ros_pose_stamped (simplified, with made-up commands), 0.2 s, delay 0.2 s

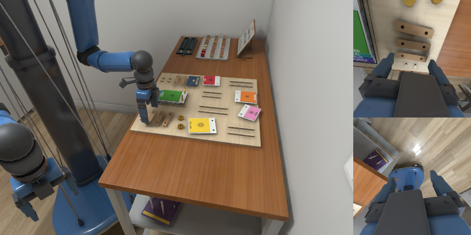R 474 -166 90, 0 0 -100, 0 -100 0, 94. L 295 263 48, 0 0 -100, 53 -85 0, 94. Base. Camera 940 -117 626, -60 48 -64, 66 75 -5
right_pose: {position: {x: 0.4743, y: -0.1658, z: 0.0902}, orientation: {x: 1.000, y: 0.000, z: 0.000, w: 0.000}}
right_gripper: {position: 0.0940}
left_pose: {position: {x: 0.2947, y: 0.2635, z: 0.0478}, orientation: {x: 0.961, y: 0.276, z: 0.000, w: 0.000}}
left_gripper: {position: 0.0940}
base: {forward: 0.0000, left: 0.0000, turn_left: 0.000}

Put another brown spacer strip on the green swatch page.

left_pose: {position: {x: 0.2946, y: 0.2637, z: 0.0452}, orientation: {x: 0.962, y: 0.274, z: 0.000, w: 0.001}}
